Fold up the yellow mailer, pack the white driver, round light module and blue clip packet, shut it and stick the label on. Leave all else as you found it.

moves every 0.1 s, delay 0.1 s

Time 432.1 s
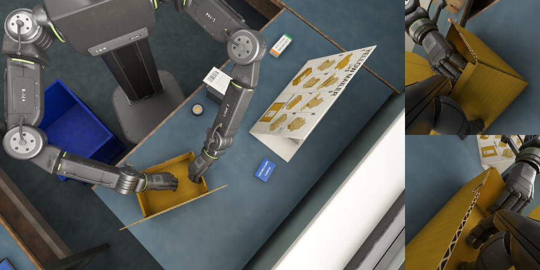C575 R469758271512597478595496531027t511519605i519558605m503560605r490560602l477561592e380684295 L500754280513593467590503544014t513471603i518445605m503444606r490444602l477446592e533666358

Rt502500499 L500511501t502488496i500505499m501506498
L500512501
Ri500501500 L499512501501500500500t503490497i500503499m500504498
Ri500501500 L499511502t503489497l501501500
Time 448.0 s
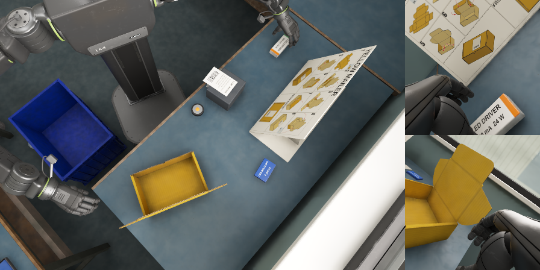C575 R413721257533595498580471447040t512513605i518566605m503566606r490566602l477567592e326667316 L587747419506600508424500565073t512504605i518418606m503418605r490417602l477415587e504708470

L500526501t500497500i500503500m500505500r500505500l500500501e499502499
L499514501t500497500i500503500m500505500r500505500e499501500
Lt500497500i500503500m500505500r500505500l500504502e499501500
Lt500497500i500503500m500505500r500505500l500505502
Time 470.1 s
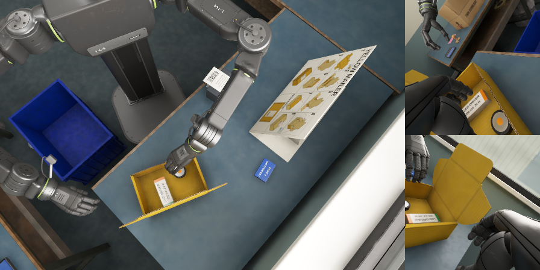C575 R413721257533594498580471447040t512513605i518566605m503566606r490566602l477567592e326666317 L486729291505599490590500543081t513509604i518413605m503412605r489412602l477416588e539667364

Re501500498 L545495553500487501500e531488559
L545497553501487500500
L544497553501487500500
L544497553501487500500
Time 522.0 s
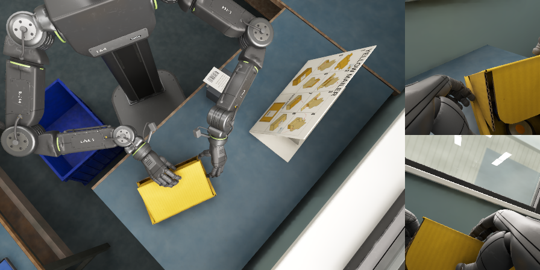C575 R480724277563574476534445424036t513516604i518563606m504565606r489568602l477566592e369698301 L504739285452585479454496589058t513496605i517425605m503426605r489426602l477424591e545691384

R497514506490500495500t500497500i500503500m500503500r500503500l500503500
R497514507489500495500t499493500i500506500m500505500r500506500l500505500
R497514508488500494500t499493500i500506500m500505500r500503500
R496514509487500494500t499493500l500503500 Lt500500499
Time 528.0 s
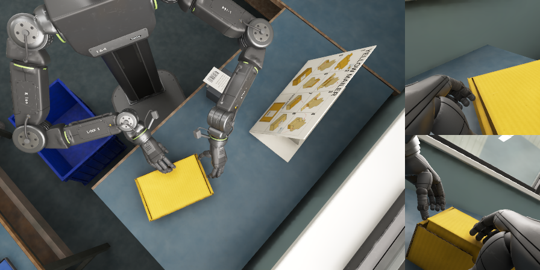C575 R473738291545587481536463415060t513503605i518575606m503576605r490577602l478576591e369708306 L505740284452585479454496589058t513496605i518425605m503426605r489425602l477423591e545692384

R499508500r500499500
R500507500
R500506500
R500505501
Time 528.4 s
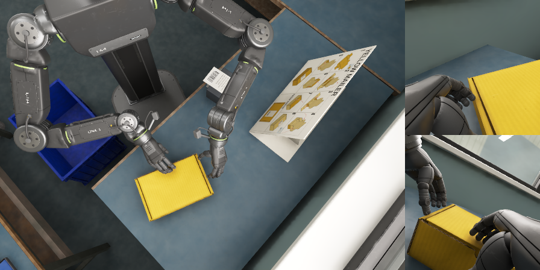C575 R473741291545587481536463415060t513503605i518575606m503576605r490576602l478576591e369709307 L505740284452585479454496589058t513496605i518425605m503426605r489425602l477423591e545692384

hold
hold
Rr499498501
hold
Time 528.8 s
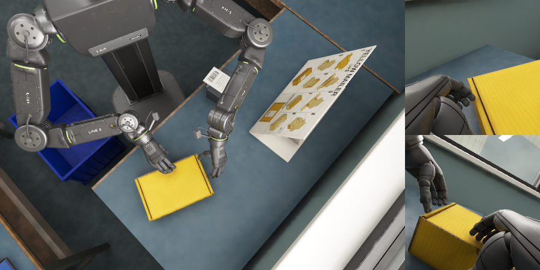C575 R473742291545587481536462415060t513503605i518575606m503576605r490577602l478576591e369709307 L505740284452585479454496589058t513496605i518425605m503426605r489425602l477423591e545692384

hold
hold
R499502500
R499503500r500498500
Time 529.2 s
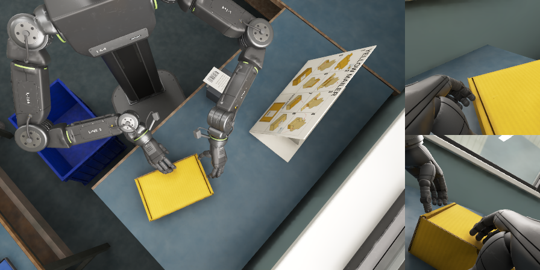C575 R473742291545587481536462415060t513503605i518575606m503576605r489576603l478576591e369709307 L505740284452585479454496589058t513496605i518425605m503426605r489425602l477423591e545692384

R499504500
R499504500
Rr499498500
hold
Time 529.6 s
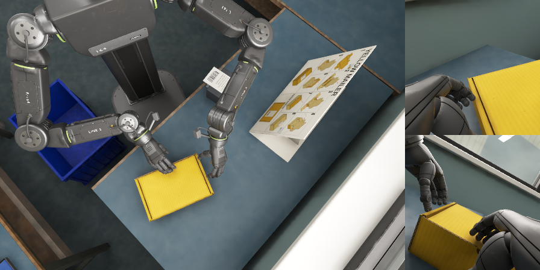C575 R473743291545587480536462415060t513503605i518575606m503576605r490577602l478576591e369710307 L505740285452585479454496589058t513496605i518425605m503426605r489425602l477423591e545692384

hold
R499499500 L501499501
R499495500r499497500 L502496502
R499488500e501493495 L504489503
R500481501r499497500e501491493 L504479503
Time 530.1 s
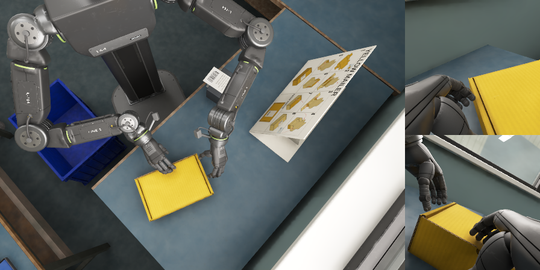C575 R473742291545587481536462415060t513503605i518575606m503576605r489575602l478576591e369710307 L505739285452585479454496589058t513496605i518425605m503426605r489425602l477423591e545691384

R500472502r500501500e502487491 L505469504
R500468502e502487491 L504464504
R499475501e501489493 L503471502
R499486500
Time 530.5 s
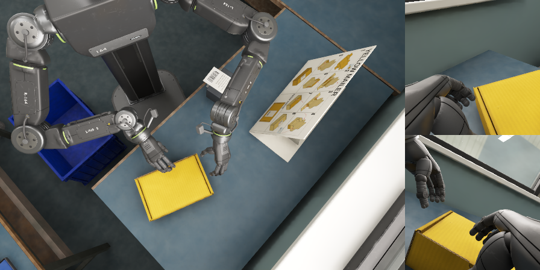C575 R473733291545587481536463415060t513503605i518575606m503576605r489575602l478576591e370706305 L507730286452585478454496588058t513496605i518425605m503426605r489425602l477423591e547687385

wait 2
L499499501
hold
R499497501 L499497501
R499492501e500493500 L499492501e499493498
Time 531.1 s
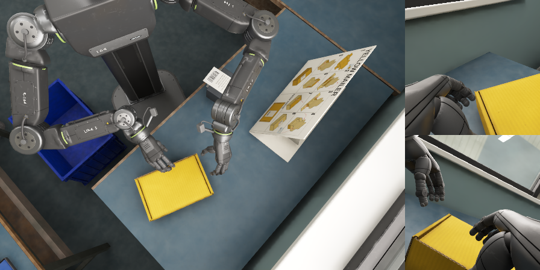C575 R473731291545587481536463415060t513503605i518575606m503576605r489575602l478576591e370704304 L507727286452585479454496589058t513496605i518425605m503426605r489425602l477423591e548685386

R499483501e500484500 L499483501e499484498
R499474501e500476500 L499474501e500475498
R499467501e500472499 L499467501e500471498
R499468501e500472499 L499468501e500472498
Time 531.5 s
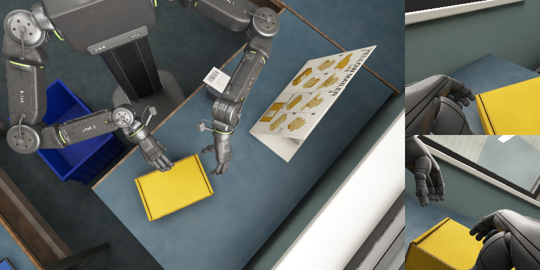C575 R473727291545587481536463415060t513503605i518575606m503576605r489575602l478576591e370700304 L507723286452585479454496589058t513496605i518425605m503426605r489425602l477423591e548681386

R499470500e500472499 L499470501e499473498
R499473500e500473500 L499473501e499474498
R499473501e500473500 L499473501e499474498
R499474501e500473500 L499473501e499474498
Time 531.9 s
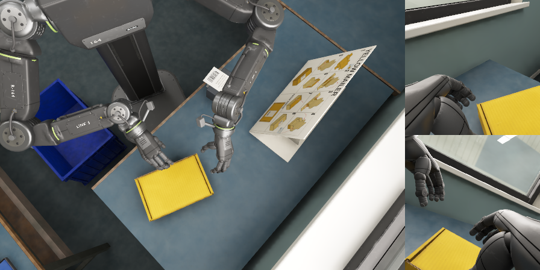C575 R473716291545587481536463415060t513503605i518575606m503576605r489575602l478576591e370691303 L507712286452585479454496588058t513496605i518425605m503426605r489425602l477423591e548672385

R499474501e500473500 L499474501e499474498
R500478501e500475501 L499478501e499475498
R500485501e500482501 L499486501e499483498
hold
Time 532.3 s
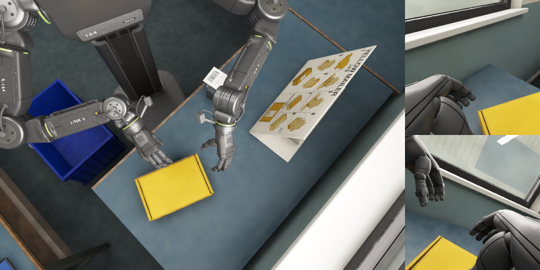C575 R473708291545587481536463415060t513503605i518575606m503576605r489575602l478576591e370682304 L507704286452585479454496589058t513496605i518425605m503426605r489425602l477423591e548663386

R499498501
hold
hold
R494498494499493503500t500503500i500497500m500496500r500495500l499496500 L502502521496497493500t500498500i500504500m500504500r500504500l500504501
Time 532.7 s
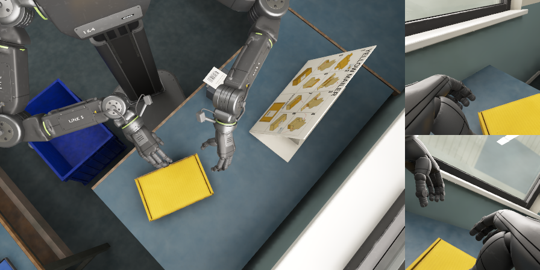C575 R473706291545587481536463415060t513503605i518575606m503576605r489575602l478576591e370680304 L507702286452585479454496589058t513496605i518425605m503426605r489425602l477423591e548661386

R489496488498486506500t500509500i500491500m500490500r500490500l499491500 L505505541492495487500t500492500i500510500m500510500r500510500l500509501
R485494483497481509500t500511500i500489500m500488500r500487500l499489500 L508508558488493483500t500490500i500512500m500512500r500512500l500512500
R484493482497479510500t500511500i500489500m500488500r500488500 L508508563487493482500t500490500i500510500m500510500r500507500l500509499
R485494482498479510500t500510500i500488500m500488500r500488500l500492499 L507509563487493482500t500492500i500505500m500505500r500505500l500502499
